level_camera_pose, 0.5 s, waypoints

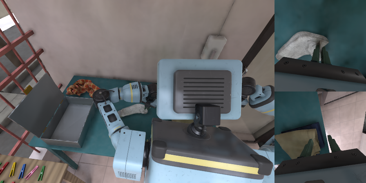R 538 666 463, 0 100 0, 99 0 -13, 49. L 86 819 582, -11 99 6, 90 12 -42, 8. Base. Camera 1569, 1 74 68, 100 -2 0
R634666366500600500599500487049 L521705395489599506590512458008 B500500500

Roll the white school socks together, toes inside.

L519701396512599496590487459007
